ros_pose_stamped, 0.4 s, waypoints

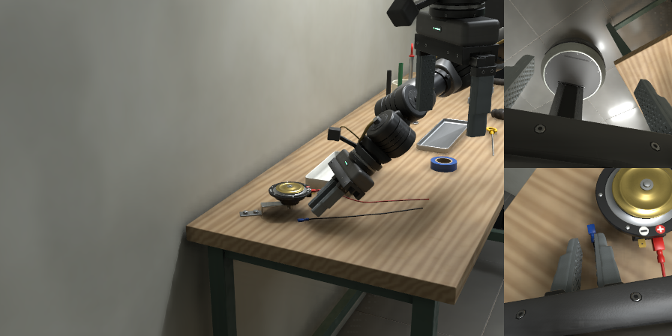R 540 -448 33, 70 -13 -70, -10 -99 9, 15. L 532 -5 348, 0 0 -100, 0 -100 0, 110. Camera 971 691 580, -24 -91 -35, -96 26 -3
right_pose: {position: {x: 0.5402, y: -0.4476, z: 0.0329}, orientation: {x: 0.923, y: -0.027, z: 0.379, w: 0.062}}
right_gripper: {position: 0.0154}
left_pose: {position: {x: 0.5316, y: -0.0049, z: 0.3476}, orientation: {x: -1.000, y: 0.000, z: 0.000, w: 0.000}}
left_gripper: {position: 0.1100}

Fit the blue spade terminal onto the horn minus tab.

right_pose: {position: {x: 0.5558, y: -0.4553, z: 0.0168}, orientation: {x: 0.923, y: -0.028, z: 0.379, w: 0.058}}
left_pose: {position: {x: 0.5317, y: -0.0050, z: 0.3475}, orientation: {x: -1.000, y: 0.000, z: 0.000, w: 0.000}}
